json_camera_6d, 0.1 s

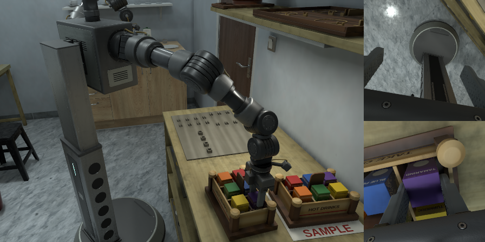R 256 265 924, 2 89 46, 25 44 -86, 42. L -301 -390 1556, 2 89 46, 69 31 -65, 110. Base. Camera 770, -2 -89 -46
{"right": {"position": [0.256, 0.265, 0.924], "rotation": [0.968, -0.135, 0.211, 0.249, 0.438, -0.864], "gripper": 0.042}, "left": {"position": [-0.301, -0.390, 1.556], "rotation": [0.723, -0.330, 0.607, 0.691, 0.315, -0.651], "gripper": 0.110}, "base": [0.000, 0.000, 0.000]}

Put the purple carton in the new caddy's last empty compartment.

{"right": {"position": [0.256, 0.265, 0.924], "rotation": [0.968, -0.134, 0.211, 0.249, 0.439, -0.864], "gripper": 0.053}, "left": {"position": [-0.301, -0.390, 1.555], "rotation": [0.723, -0.331, 0.607, 0.691, 0.315, -0.651], "gripper": 0.110}, "base": [0.000, 0.000, 0.000]}
